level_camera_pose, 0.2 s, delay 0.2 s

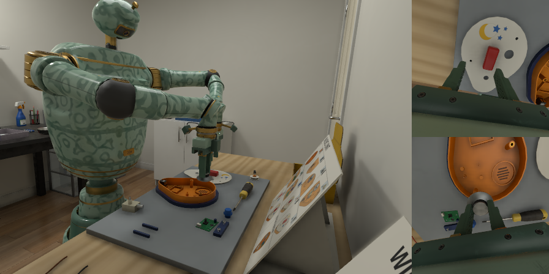R 7 268 757, 0 100 -1, 40 1 92, 28. L 44 289 1028, 0 100 0, -40 0 -92, 56. Base. Camera 1150, 1 19 98, 100 -4 0
R502567439500600499540501592028 L511572507500600500460500408056 B500500500

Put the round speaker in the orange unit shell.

R501574458500600500540500592018
